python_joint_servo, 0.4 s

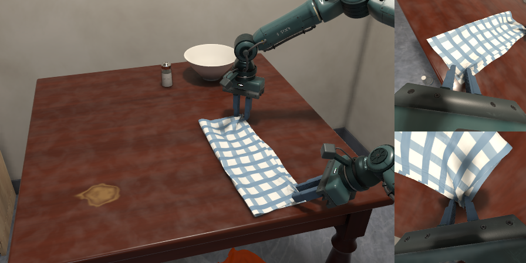R joints -64 115 23 63 -55 59 -67, 430 -600 18, 1 1 -100, 75 -67 -1, 22. L joints 65 -7 -97 87 -157 61 70, 417 -235 25, 54 -51 -67, -66 -75 4, 23. Torso joints 311. Camera 806 380 664, -20 -80 -56, -97 24 -1
right.servo_j([-1.117, 2.014, 0.398, 1.094, -0.963, 1.031, -1.167])
right.gripper.move(0.022)
left.servo_j([1.141, -0.131, -1.697, 1.523, -2.747, 1.059, 1.226])
left.gripper.move(0.023)
torso.move(0.311)

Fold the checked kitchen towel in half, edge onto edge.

right.servo_j([-1.131, 2.016, 0.406, 1.073, -0.953, 1.036, -1.183])
right.gripper.move(0.032)
left.servo_j([1.142, -0.118, -1.698, 1.536, -2.745, 1.053, 1.220])
left.gripper.move(0.032)
